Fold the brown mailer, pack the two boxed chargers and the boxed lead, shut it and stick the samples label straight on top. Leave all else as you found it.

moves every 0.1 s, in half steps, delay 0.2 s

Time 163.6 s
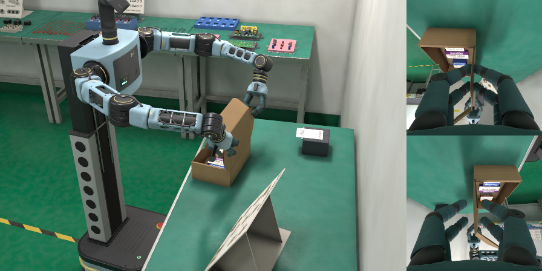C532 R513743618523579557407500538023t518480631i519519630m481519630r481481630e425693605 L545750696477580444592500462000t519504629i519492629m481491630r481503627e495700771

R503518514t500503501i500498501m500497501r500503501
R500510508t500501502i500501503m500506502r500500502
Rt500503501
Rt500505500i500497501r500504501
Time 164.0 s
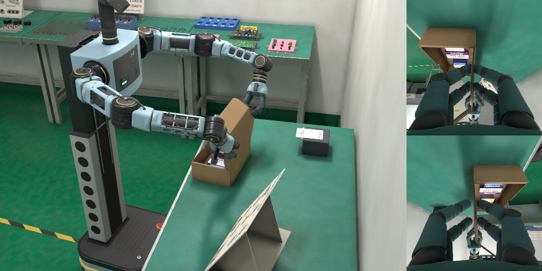C532 R514749622523580556408500538011t518486630i519513629m481513630r481488630e427695606 L545750696477580444593501462000t519504629i519492629m481491630r481503627e495700770

Rt500506500i500495500r500504500
Rt500506500i500495500r500504500
Rt500505500i500499500r500505500
Rt500505498i500492497m500492498r500507497
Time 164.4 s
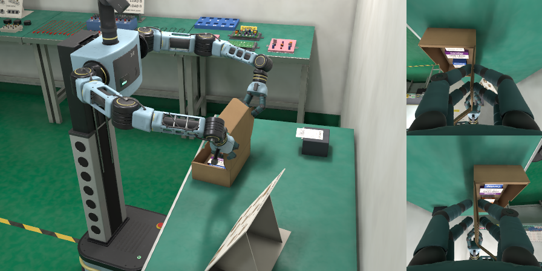C532 R515750623523580556408500538005t518491631i519512631m481518631r481490631e427695606 L545750696477580444592501462000t519504629i519492629m481491630r481503627e495700770

Rt500514492i500477487m500476490r500521488
Rt500523484i500463473m500463477r500533474 Lt500477485m500534475r500469473
Rt500526480i500458465m500463472r500535469
Rt500525481i500459466m500465473r500534470
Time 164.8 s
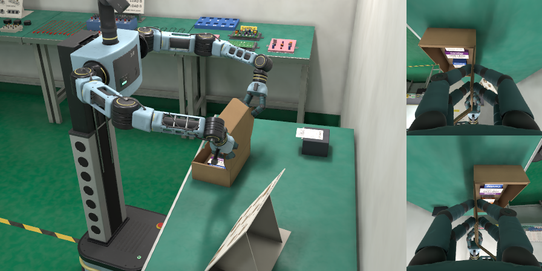C532 R515750623523580556408500538000t518495631i519510631m481512629r481497629e427695606 L545750696477580444592501462000t519504629i519492629m481491630r481503627e495700770

Rm500465474
Rt500524482
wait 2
R492498503500516500500 L492500503501484499500
R486498506497534500500 L484500504501466499500e492494562
R475498514497562500500 L472500506501438499500e483482603
R466498523497584500500 L459500508500414500500
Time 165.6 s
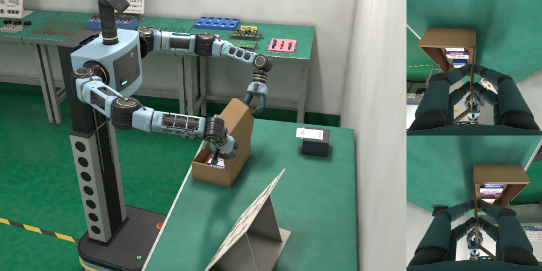C532 R515750623524580556408500540000t518496629i519508630m481510629r481498628e426695605 L545750696478580444593501463000t519504629i519492629m481491630r481503627e495700772

R464498532500598500500e416450454 L452502503499402499500
R466498537501602499500e443434475 L448500496497398500500
R474498541503600497500e474430495 L450502488497400500500
R479498547503598500500e499458504 L453502482497402503500e499484504
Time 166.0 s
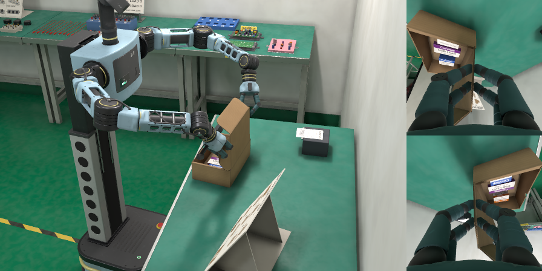C532 R512750624540581543427501568000t518495629i519508630m481510629r481498628e412690596 L542750697498581441600500497000t518504629i519492629m481491630r481503626e492696789

R486498548503598500500e526486514 L456500476499402501500i500536469m500533476r500468472e507502476
R493498550500602497500e551500525 L459502471497400497500e515512448
R499498552499604493500 L461502465496396493500m500532478
R496502550496594484500i500461467m500467476r500534471 L461506471491406486500
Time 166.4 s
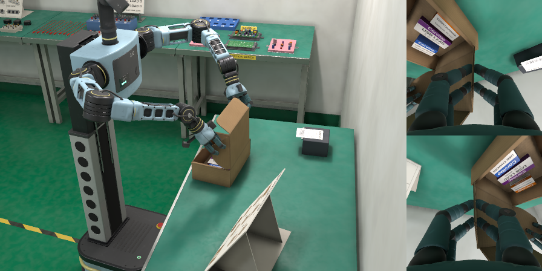C532 R507750630558581511482500598000t518495629i519507630m481509628r481497628e408683595 L535750695533581451582500557000t518504629i519492629m481492629r481504627e490692793

R489508545494574475500 L459512479486426478500
R478516537488550463500 L455520492483452466500
R465526533483526455500 L449530506478474456500
R456536527478510445500 L445540513477490447500
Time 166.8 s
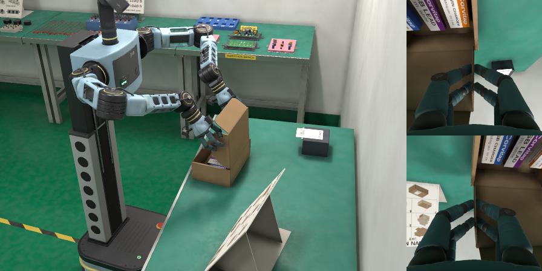C532 R506751637561576478534500594000t518495629i519507630m481509628r481497629e419684600 L530750691559576473542500591000t518504629i519492629m481492629r481504627e494695782

R452546526475502439500 L444550518475498439500e491564489
R451554525472498437500 L446558518475502437500e488572480
R455560523471496435500e522604532 L451564516477504435500e486580469
R462560519472496439500e507618532 L458564515478506439500r500467470e483580463
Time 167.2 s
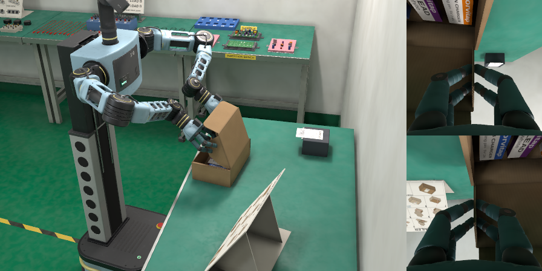C532 R501755640574557465544498590000t518495629i519507630m481509628r481497629e422693602 L524754693578557473531502595000t518504629i519492629m481492629r481504627e493703780

R469556517474496447500e492622531 L463560512482506444500e478580465
R476542513480496461500e486596526 L473546507487506456500e477566475
Re489558517 L480528503
R490510507 Lm500531479
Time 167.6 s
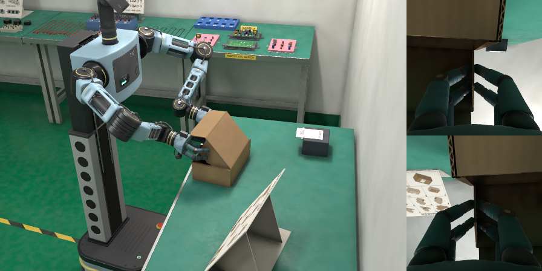C532 R495763643589522460542496591000t518495629i519507630m481509628r481497629e424710607 L517763696591522466534504594000t518504629i519492629m481492629r481504627e491715775

R496502504494500497500
hold
Rt501525483i500461466m500468477r500535470
Rt500518489i500469478m500476485r500527481 L496502499
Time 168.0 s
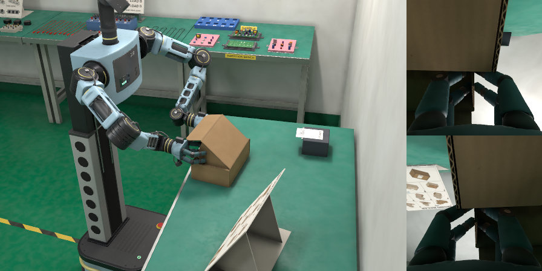C532 R493767644591508460540496592000t518495629i519508630m481508628r481496629e422717608 L515767696593507464536504593000t519504629i519492629m481493629r481505627e489720774

Rt500506498i500490496m500493497r500509496
Rt500499500i500501500m500501500r500499500
Rt500497500i500503500m500503500r500497500
Rt500494500i500506500m500506500r500494500
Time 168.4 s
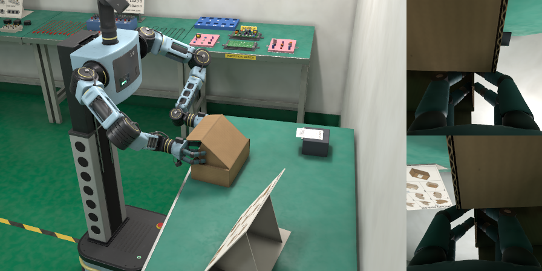C532 R493767644592507460540496592000t518495629i519508630m481509628r481495629e422717609 L515767696593507464536504593000t519504629i519492629m481493629r481505627e489720774

Rt500485500i500513499m500515501r500486500
Rt500484500i500511500m500511502r500484500
R499500499t500486500m500506502r500487501
R499500499500500500500t500496501r500495501
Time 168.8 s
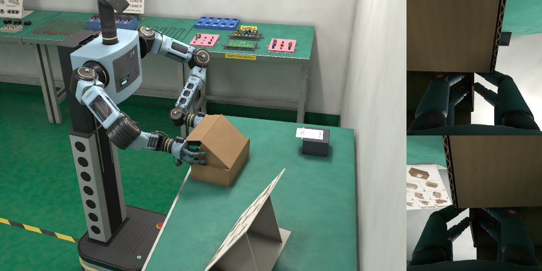C532 R493767644592507460540497592017t519483630i519517631m481518629r481485630e422717609 L515767696593507464536504593000t519504629i519492629m481492629r481505627e489720774

Rt500501501m500500501r500500501 Lm500530480r500466469
Rt500503501
Rt500502500
R494498500m500501500
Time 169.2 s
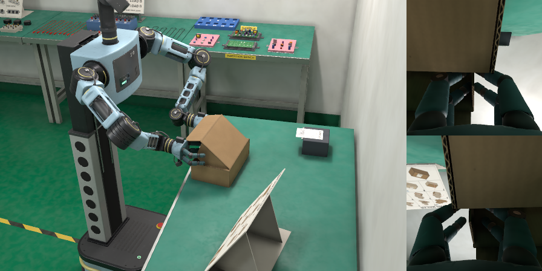C532 R493767644591507460540497592029t519476631i519522631m481521631r481477631e423717609 L515767696593507464536503593000t519504629i519492629m481492629r481505627e489720774

R480496503500502503500e487508493
R460492509499502504500e472518486
R434488519499500507500e447532479
R411488517t500505500i500496500m500496500r500505500e423542473
R409494476499498504500e396526454
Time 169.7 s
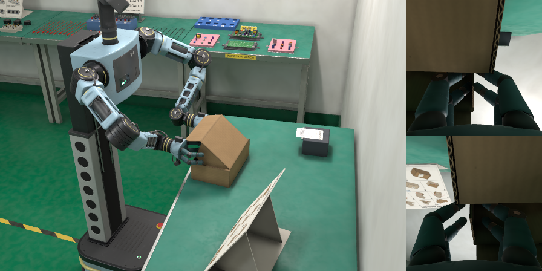C532 R491767645591508460541498591027t519478631i519522631m481522631r481478631e421718608 L515767696593507464536504593000t519504629i519492629m481492629r481505627e489721774

R426498427502500510500t500505500m500496500r500505500
R466480403515500537500t500501500i500499500m500499500r500501500
R507456407529502568500t500508497i500489496m500488496r500512496
R542434432538502587500t500501500i500500501m500499500r500501500
